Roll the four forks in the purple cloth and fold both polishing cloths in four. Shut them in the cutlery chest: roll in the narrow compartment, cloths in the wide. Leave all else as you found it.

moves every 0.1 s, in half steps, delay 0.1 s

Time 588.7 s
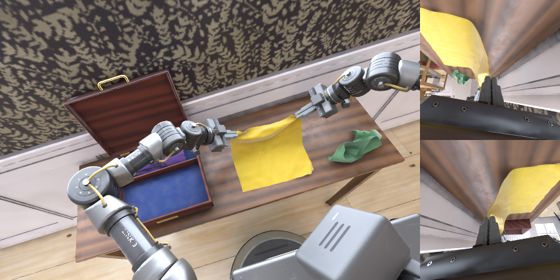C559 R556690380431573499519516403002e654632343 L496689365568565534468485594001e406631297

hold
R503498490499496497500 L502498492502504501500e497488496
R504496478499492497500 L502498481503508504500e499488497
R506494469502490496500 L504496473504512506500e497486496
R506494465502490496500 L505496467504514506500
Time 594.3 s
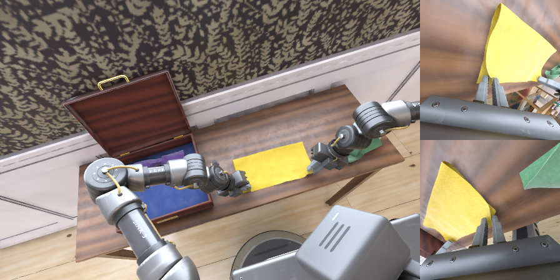C559 R565717335461591489588534468014e651636345 L504718322552585513581447525013e412632303

R509494500 L493494497
R516492499 L485492495
R523488498 L476488495
R525484499501500498503 L469484494502500501503e476480475
R523472502503500495500 L470478492500500504500
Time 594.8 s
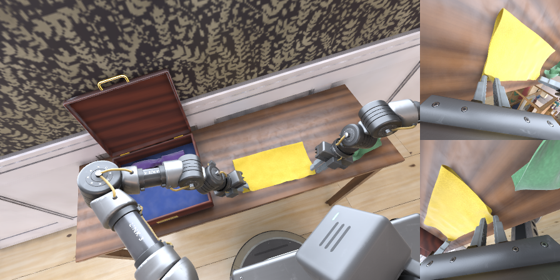C559 R569715335461591490588534468018e656635342 L499715321551585513581447525018e409630299

R518462504503500490500 L473470492497500510500
R513454504502500486500 L477466493496500513500
R509456504502500486500 L482468496495500515500
R505472504503500490500 L488480497
R502488501 L496492500500500504503
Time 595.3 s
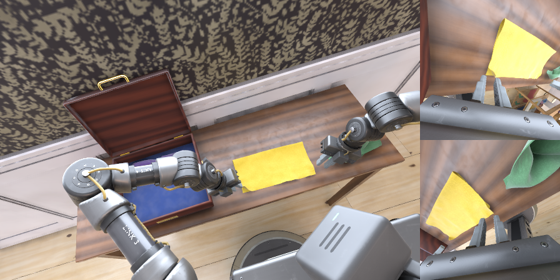C559 R572705336470595492591527469018e653626343 L494708320543589511586455526018e410619298

hold
L500500500
hold
hold
L500500500
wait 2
R500500500
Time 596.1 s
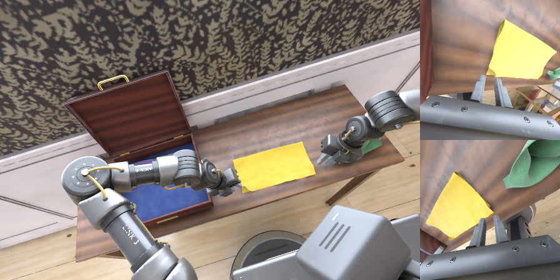C559 R573705336470595492591526469018e653625343 L494708320543590511586456526021e410619298

R499500502501500498503 L500498500
R496498509504492497500 L497492505499500502500
R491496518505484494506 L495484511498500504500
R489494528509478491500 L492478516497500505500
R487494532510476489500 L491476518497500507500
R486494533511474487500e449474522 L492472521498500508500
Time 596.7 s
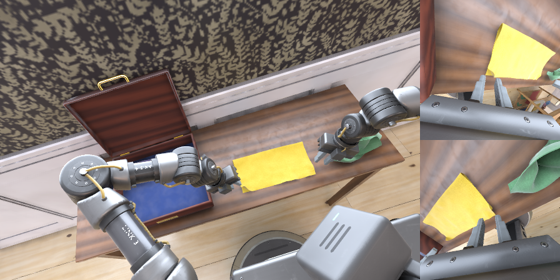C559 R571705340475597493595523481024e646623347 L493705322541591510587458526021e411615298

R486494533511472487504e446472521 L492472521499500506500
R486492533509472486500 L490472520499500506500
R484494528508474488500e450472516 L491476518499500506500
R477500516504476491500e433424506 L492480516499500506500
R484500515503482493500e417368484 L495484511
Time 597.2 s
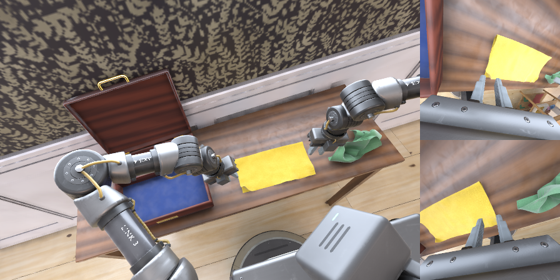C559 R567703348487599496599514505028e632613351 L491698327535593509589464527021e414608298

R502494519e428366470 L497488507499500502500
R508490515504498497503e466422475
hold
hold
hold
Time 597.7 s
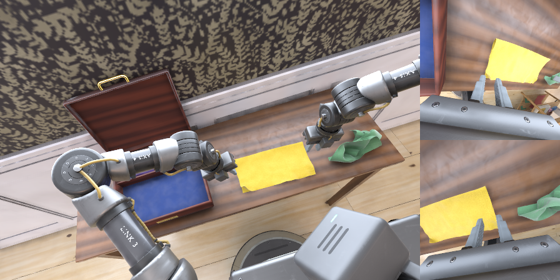C559 R567703350490599497599510511031e623596347 L490696328534594509590465527021e415607298

hold
hold
L498500499
hold
hold
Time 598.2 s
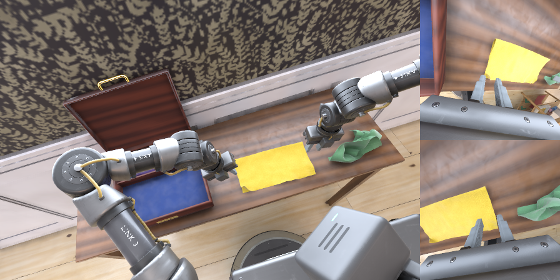C559 R566703350490599497599510511031e623596347 L490696328534594509590465527021e415607298

R500500500 L500500500
R500500500500506500500 L507504499499500502495
R500498500498514499500e513516506 L518514500499500506500
R500498500497522501500e521526508 L527522500498500508490
R502498501497528501500e521530508 L534528499497500510500
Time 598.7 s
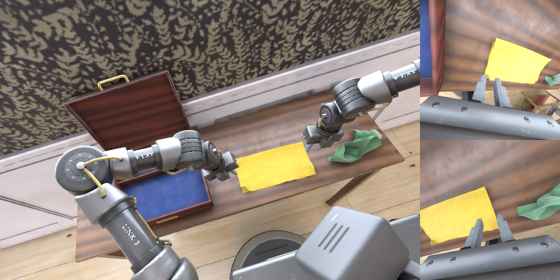C559 R566702350490599497599510505031e625598348 L492698328532594508591467527011e419607302

R503498499498532499500 L538532500497500510497
R501496498496534498500 L540534499497500510500e570502544
R500496500496534498500 L538534498497500510494e569504542
R500496500496536498500 L535532497497500512500
R500498500496534498500 L529530496497500510500
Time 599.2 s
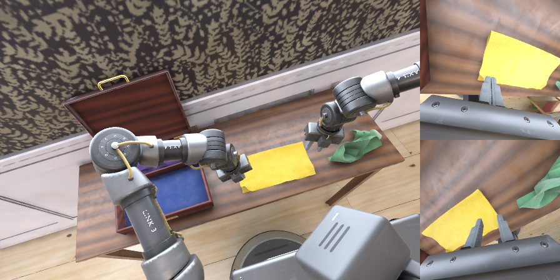C559 R567702350490599497597509477031e626600348 L502706328523597505593476528000e435608312

R498498499496534500500 L521528497499500511500
R498498499497532501500 L512526497498500508500
R500500500498530499500 L506522496499500506500
R500500500496528498500 L502522496499500506500
R500500500496528498500 L497522496499500506500
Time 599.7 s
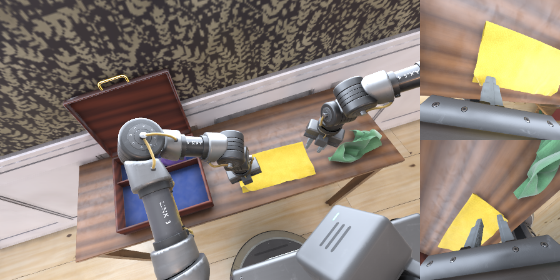C559 R567702350490599498587507450031e627601348 L506713327516599504595484528000e444611317

R500500500497528501500 L499520497499500506500
R500500500497528501500 L499520497499500506500
R501500498498528499500 L499518497497500505500
R501500498496528498500 L499516497498500504500
R498500499496526498500 L497512496498500504500
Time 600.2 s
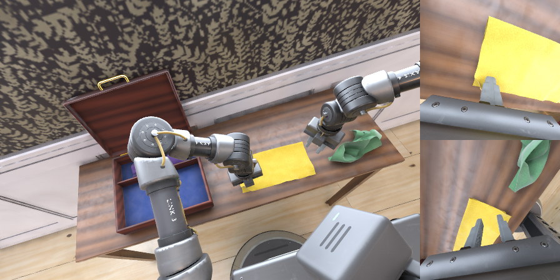C559 R567702350490599498572506431031e627602349 L505718327511599502595489529000e447614319

R499498502498526499500 L498510495
R500500500498526499500 L498506495501500503500
R501500498497528501500 L499502493501500503500
R501500498497528501500 L497500492
R500500500498526499500 L495500491499500502500
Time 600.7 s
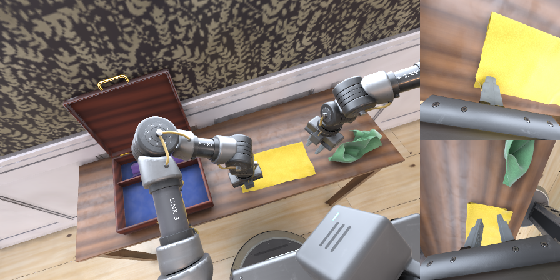C559 R567701350490599497553503416031e628602349 L505720325509600502595491529000e449615320

R500500500496526498500 L494500490
R498500499496526498500 L492500489
R500500500498526499500 L492500489
R500500500498526499500 L492500489
R500498500497528501500e499496497 L492500489499500502500
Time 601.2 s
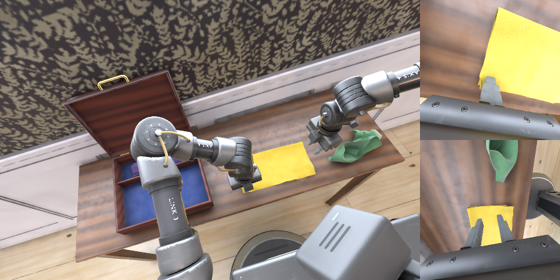C559 R567702350490599498533501406031e628603349 L503720323508600502596492528000e447615319

R500498500497528501500 L492500489
R500500500498526499500 L493500488
R500502500496526498500 L494500490
R498500499496526498500 L494500490
R500500500498526499500 L494500490
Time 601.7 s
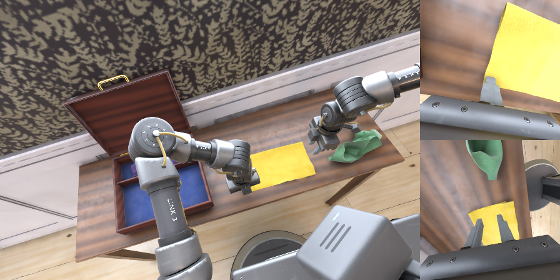C559 R566702350490599497510498400031e628603349 L501720320507600502596493529000e446615319

R501502498498526499500 L494500490
R501502498497526501500 L495500491
R500502500496526500500 L495500491
R500502500496526498500 L495500491
R500504500498526499500 L495500493
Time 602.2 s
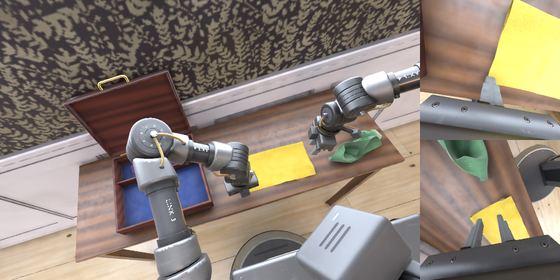C559 R567702350490599497487496401031e628604349 L500720318507600502596493528000e445615319

R498504499498526499500 L493500492
R500504500498528499500e498498499 L494500495
R500502500498528499500 L495498497
R498502499498528499500 L495494497
R498502499496526500500 L495488497501500498500e492486494
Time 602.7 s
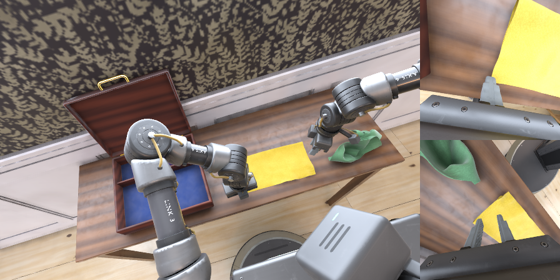C559 R566703350490599498463494407031e627604349 L499720317507600502596493529000e444615318

R499504497496526500500 L495484496e493482492
R499506497498528499500 L495482497501500498500e491482491
R499506497498528499500 L495480497
R498504499498528499500 L495478497499500497500
R498506499496528500500 L495476497500500496500
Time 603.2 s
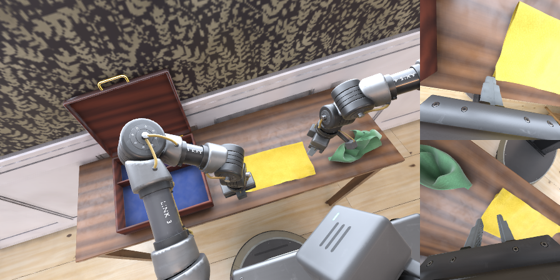C559 R566704350490599497442492419031e627605350 L497716316509600502595491529000e441610316

R498506499496528498500 L495476497
R499506497498528499500 L492476498502500496500
R499506497498528499500 L488474501502500496500
R499508497497530501500 L486468507500500496510
R498510499496532500500 L484462510501500494507
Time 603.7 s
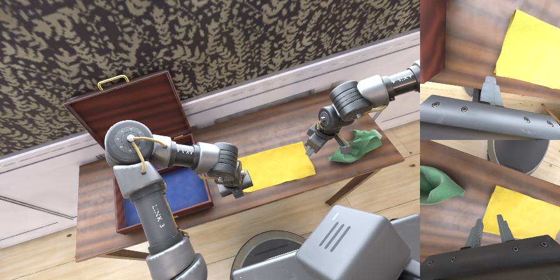C559 R566706349490599497424491436031e627607351 L495709316512599503595488528000e435606311

R499512497496532500497e496506503 L480458515502500492508
R499512497496532500497 L477456516503500490500
R499512497497530501500 L476456517503500490506
R498512499497530501500 L477456520502500492500e459478460
R499512497497528501500 L479456521502500492504e464476460
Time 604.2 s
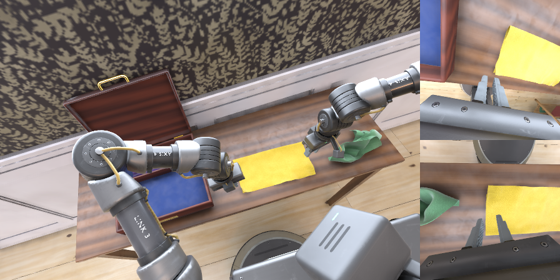C559 R566709349489599497409489459028e627610352 L490699320519598505594480528013e423600301

R501512498497526501500 L480460519502500492500
R499510497498522499500 L481464517502500492503
R498506499498518499500 L484470515503500495500
R498504499498514499500 L491480509502500496500
hold
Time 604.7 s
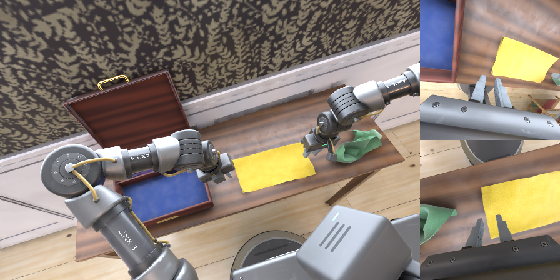C559 R565711349488599497403488478028e627612352 L485690324525597507593474528020e416597294

L500498500
hold
hold
hold
L500500500
